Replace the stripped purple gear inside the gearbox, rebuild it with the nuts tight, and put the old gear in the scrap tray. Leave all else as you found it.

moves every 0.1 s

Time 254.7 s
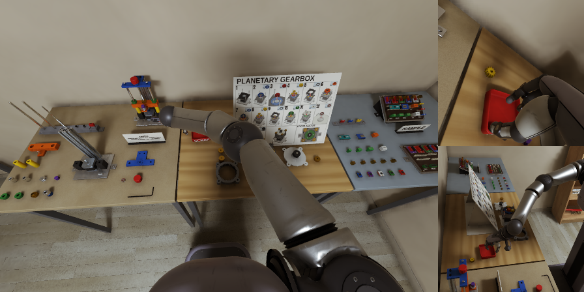C555 R470646372500600500542500591022t512515605i513563606m505537562r492533555e516576305

R521499496500504500500 B506503514
R523499494500504500500 B507503516
R526499493500504500500 B508502517
R529499493500505500500 B509503518
R532499492500505500500 B509503520
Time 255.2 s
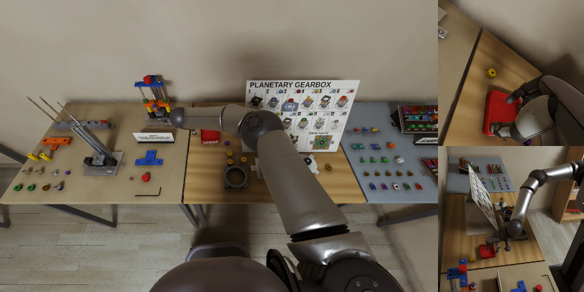C555 R481646370500600500548500588022t512515605i513563606m505537562r492533555e526571308

R533499491500506500500 B509504521
R534499489500506500500 B509504522
R536499488500506500500 B510504522
R536500487500506499500 B511503523
R537500487500506499500 B511504523
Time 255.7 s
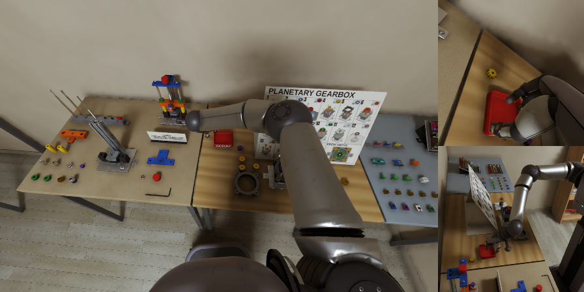C555 R496646366500600501555499583022t512515605i513563606m505537562r492534555e539565309

R536500487499506500500 B510504523
R535499486499506500500 B510504523
R535498485500506500500 B510504523
R534499485500506500500 B509504522
R532499485500506500500 B509503520
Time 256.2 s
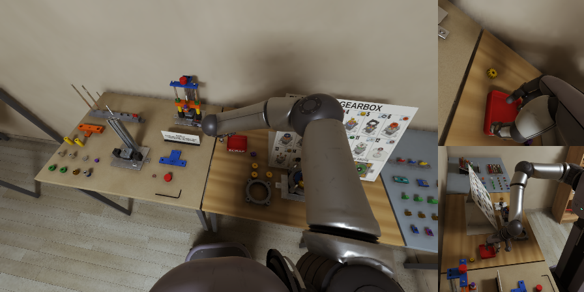C555 R511646360500600500562500578022t512515605i513563606m505537562r492534555e551561309

R530499485500505500500 B509503519
R527499486500505500500e524498495 B508503518
R524499487500504500500e522499495 B507503517
R521499487500504500500e519498495 B506502515
R519499489500504499500 B506502512
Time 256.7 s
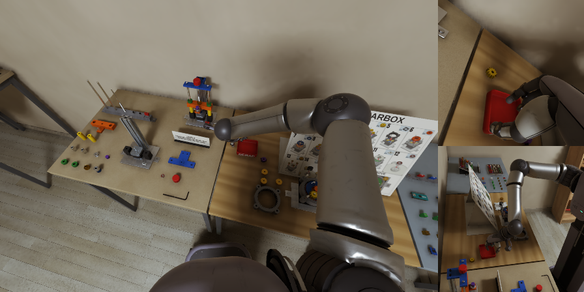C555 R522646355500600500567500574022t512515605i513563606m505537562r492534555e560559307

R516499490 B505502510
R513499492500502500500 B504501508
R509499494500502500500 B502501506
R506499495 B501501504
hold
